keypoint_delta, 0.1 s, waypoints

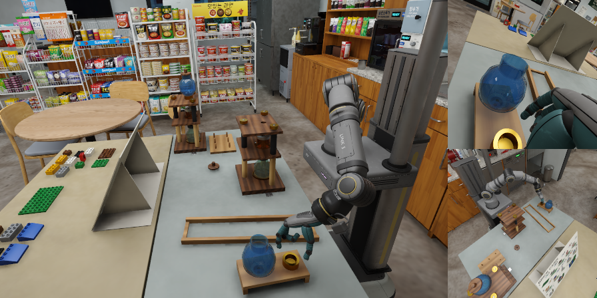R 144 534 468, -16 95 -26, -85 0 53, 38, tips 13 5 104, 13 73 105, 5 37 62. Base. Camera 615, -2 46 89, 100 5 0

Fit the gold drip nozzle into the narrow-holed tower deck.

R500504500496500503504500499t500502500i500499500m500500499 B500500500
